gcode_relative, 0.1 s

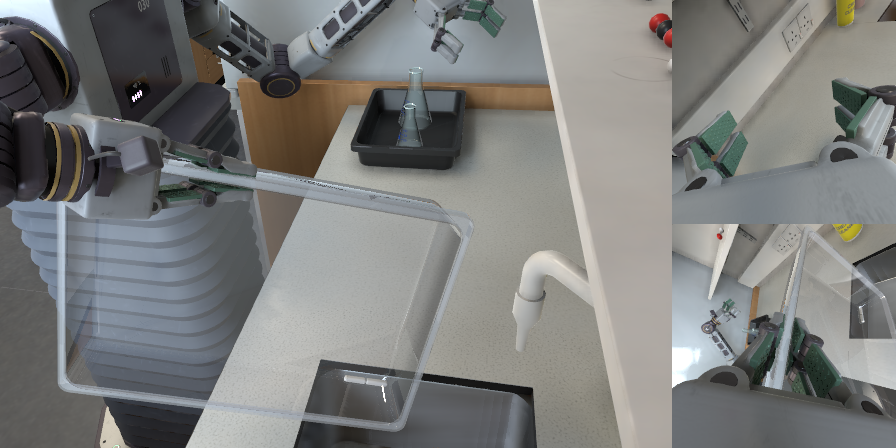R 412 -375 359, 54 69 -48, -15 -48 -86, 11. L 656 309 268, 72 -49 -49, -63 -76 -17, 112. Camera 646 -818 647, -22 78 -59, 97 22 -7

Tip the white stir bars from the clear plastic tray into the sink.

T1 G91 G1 X-3.9 Y-7.4 Z1.3 A3.4 B0.0 C-1.8 S0.3
